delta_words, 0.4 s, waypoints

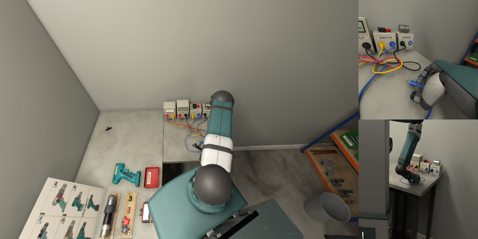R 161 953 503, -34 82 46, 77 -4 64, 0, tips 18 35 106, 19 56 108, 6 44 65. Base. Camera 950, 0 80 60, 100 0 0

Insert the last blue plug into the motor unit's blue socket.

R right 6 up 42 away 14 tipnear 1 cw 2 tipleft 2t501516492i502485491m500502496 B500500500
